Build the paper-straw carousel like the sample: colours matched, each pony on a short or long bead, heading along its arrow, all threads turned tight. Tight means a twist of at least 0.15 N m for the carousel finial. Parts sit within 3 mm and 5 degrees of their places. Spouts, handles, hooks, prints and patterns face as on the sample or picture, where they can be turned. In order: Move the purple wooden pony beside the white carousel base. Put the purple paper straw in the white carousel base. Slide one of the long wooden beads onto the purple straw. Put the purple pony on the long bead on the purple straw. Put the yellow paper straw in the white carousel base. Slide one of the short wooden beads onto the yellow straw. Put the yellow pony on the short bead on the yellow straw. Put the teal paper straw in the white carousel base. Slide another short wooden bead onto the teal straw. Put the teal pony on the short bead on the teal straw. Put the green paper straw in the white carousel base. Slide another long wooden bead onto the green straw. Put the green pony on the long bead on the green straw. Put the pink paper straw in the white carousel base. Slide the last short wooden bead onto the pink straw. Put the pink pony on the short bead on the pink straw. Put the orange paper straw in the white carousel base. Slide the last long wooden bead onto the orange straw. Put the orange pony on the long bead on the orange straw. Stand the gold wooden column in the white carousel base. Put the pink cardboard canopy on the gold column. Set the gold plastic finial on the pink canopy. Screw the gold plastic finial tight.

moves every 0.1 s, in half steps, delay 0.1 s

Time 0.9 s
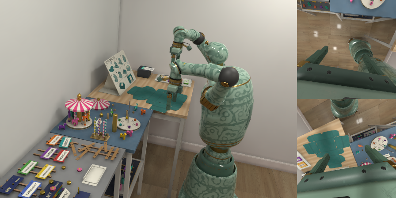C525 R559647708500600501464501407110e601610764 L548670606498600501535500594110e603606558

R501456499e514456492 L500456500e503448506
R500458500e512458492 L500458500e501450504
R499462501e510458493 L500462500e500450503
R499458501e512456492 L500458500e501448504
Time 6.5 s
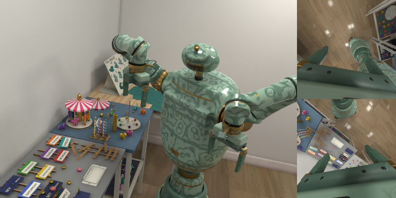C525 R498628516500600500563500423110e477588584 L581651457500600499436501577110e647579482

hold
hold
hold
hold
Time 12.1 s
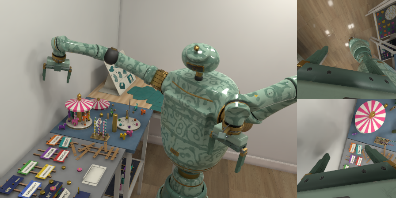C525 R392653610484597518596511526110e460620636 L581651457500600499436501577110e647579482

R516484532513504490500
R513486526512502492500
R509490521509502492500
R508492517506502494500
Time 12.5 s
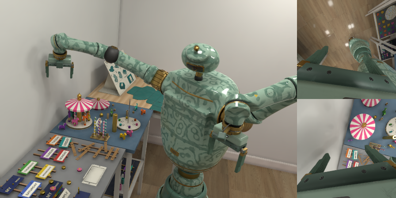C525 R395650616490596527597503524110e461617635 L581651457500600499436501577110e647579482

R505494511504502496500
R504496507
hold
hold
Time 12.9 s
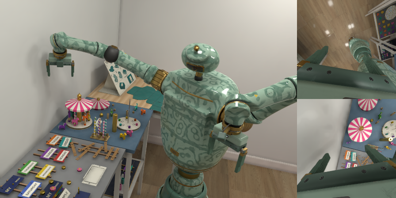C525 R395649618493595530597500523110e461616634 L581651457500600499436501577110e647579482

hold
R501512499501498501460
R504528499501498501460
R504552499500500500460
R503572500500500500487
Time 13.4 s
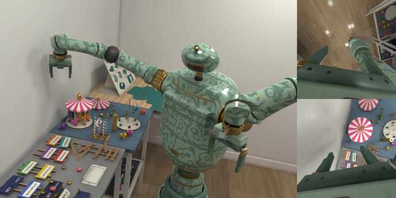C525 R396652618492595531597500524070e461618636 L581651457500600499436500577110e647579482

R501586499
R500594500
R501596501
R501596501
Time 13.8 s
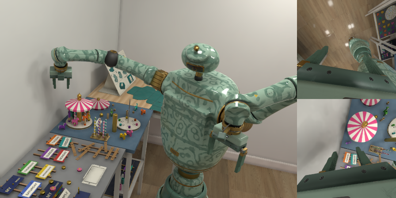C525 R396669618493595531597500524057e461625639 L581651457500600499436500577110e647579482

R500594500
R501596499
R501596499
R500594500
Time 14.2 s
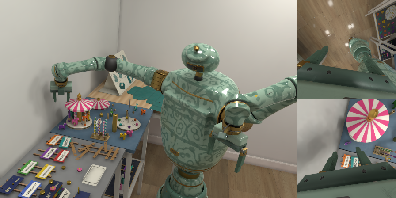C525 R396690617493595531597500524057e460633641 L581651457500600499436500577110e647579482

R499594501
R500594500
R500588500e495524483
R500576500
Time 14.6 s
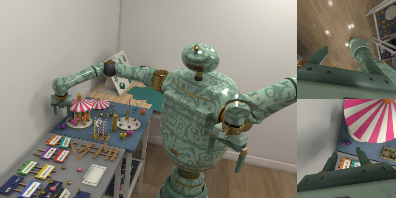C525 R396710618493595531597500524057e459640638 L581651457500600499436500577110e647579482

R501554501
R501536501
R501516499
hold
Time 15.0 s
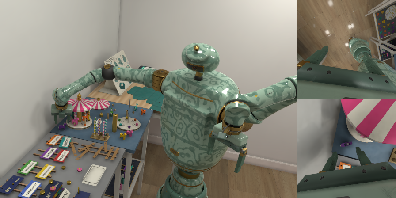C525 R396723618493595530597500524057e458644635 L581651457500600499436500577110e647579482

hold
hold
hold
R495516518500502500500
R492534532500504500500
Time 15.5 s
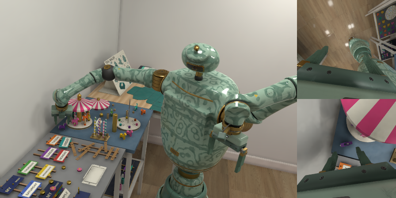C525 R396724618493595530597500524057e458644635 L581651457500600499436500577110e647579482

R495542530
R498538516
R501528504
R500516500
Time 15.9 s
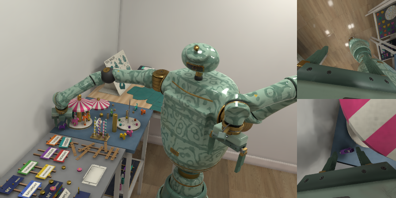C525 R395732623494595531598499522057e458648634 L581651457500600499436501577110e647579482

R500506500
hold
hold
R500498500500502500494
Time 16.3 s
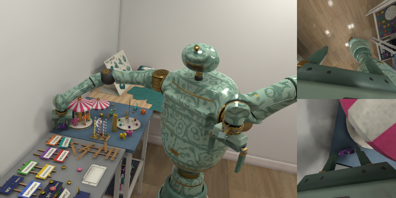C525 R395734623493595530598500522057e458649633 L581651457500600499436501577110e647579482

hold
R500500500500500500494
hold
R501500501500500500494
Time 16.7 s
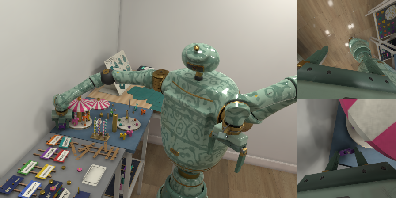C525 R395734623494595531598500521046e458649632 L581651457500600499436500577110e647579482

hold
R501500501500500500494
hold
R500500500500500500494
